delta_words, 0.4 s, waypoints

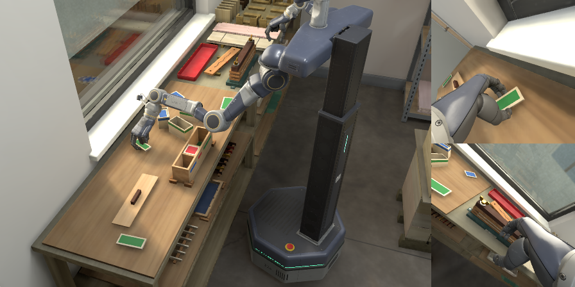R 297 1086 2138, 0 100 0, -97 0 26, 43, tips 15 17 125, 23 76 125, 7 76 125, -10 41 66, -22 39 60. L -353 1287 1535, 0 100 1, 68 0 73, 31, tips 15 -24 124, 24 -70 125, 6 -70 125, -10 -42 56, -22 -42 51. Base. Camera 2117, -1 64 77, 100 2 0

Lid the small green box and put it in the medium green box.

R right 0 close 1t500501500i500500500m500500500r500500500l500500499 L right 8 up 32 away 4 cw 2 close 15t501480495i499511497m500510497r500500500l500500500
